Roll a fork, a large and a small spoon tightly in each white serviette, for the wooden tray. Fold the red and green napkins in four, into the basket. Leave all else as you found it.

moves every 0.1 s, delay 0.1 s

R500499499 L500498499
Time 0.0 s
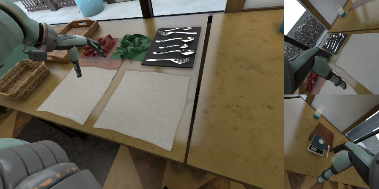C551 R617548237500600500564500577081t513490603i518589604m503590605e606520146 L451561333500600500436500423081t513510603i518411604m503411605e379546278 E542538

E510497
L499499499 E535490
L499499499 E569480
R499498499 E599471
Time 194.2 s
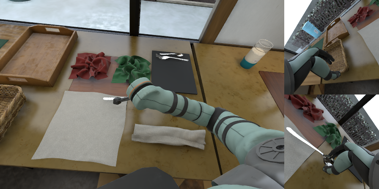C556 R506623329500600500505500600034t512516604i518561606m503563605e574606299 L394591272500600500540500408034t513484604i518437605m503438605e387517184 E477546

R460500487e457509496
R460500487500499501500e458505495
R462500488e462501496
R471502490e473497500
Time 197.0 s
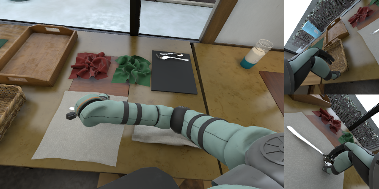C556 R476632320500600500504500600034t513515604i518561606m503563605e548606299 L394591272500600500540500408034t513484604i518437605m503438605e387517184 E477546

Rt500499500i500502500m500502500
Rt500498500i500503500m500503500
Rt500498500i500503500m500503500
Rt500496500i500507500m500504500
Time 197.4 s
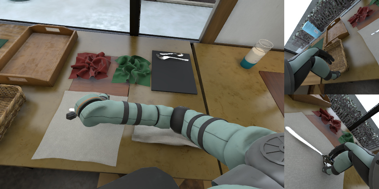C556 R476632320500600500504500600039t512513604i518563606m503565605e548606299 L394591272500600500540500408034t513484604i518437605m503438605e387517184 E477546

hold
Ri500504500
Rt501499500
hold
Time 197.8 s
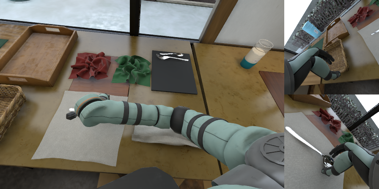C556 R476632320500600500504500600047t513510604i518569606m503569605e548606299 L394591272500600500540500408034t513484604i518437605m503438605e387517184 E477546

hold
R501494500t500501500i500499500
R501489500t500505500i500498500m500498500
R501487499t500503500
R502487499
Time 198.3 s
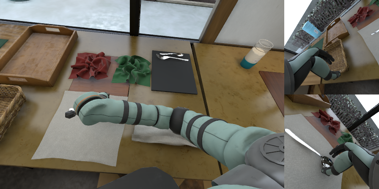C556 R476628320500600500504500600043t513512605i518568606m503568605e547606298 L394591272500600500540500408034t513484604i518437605m503438605e387517184 E477546

R502487499t500506499i500496499m500497499
R503488500t500501500i500499500m500499500
R513487507t500499500i500499500e505500502
R524487514e516499506
